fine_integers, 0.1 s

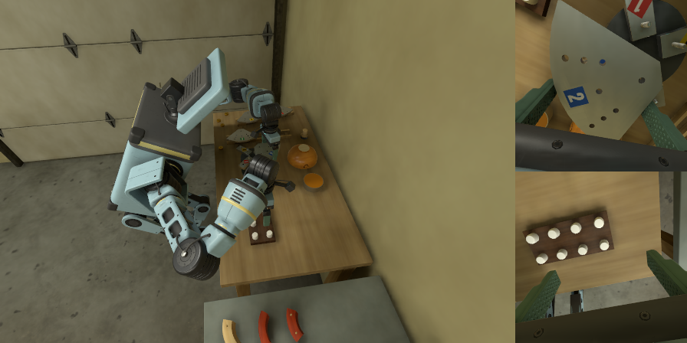R 420 -363 1025, 1 0 -100, 0 -100 0, 110. L 505 -12 970, 0 0 -100, -24 97 0, 105. Base. Camera 331 -851 1769, 9 66 -74, 99 -14 0
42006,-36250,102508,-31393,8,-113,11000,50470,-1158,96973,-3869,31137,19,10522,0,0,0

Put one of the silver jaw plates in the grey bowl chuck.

41993,-36206,102525,-31391,7,-118,11000,49937,-2516,96068,-4334,31089,-78,9596,1,9,0
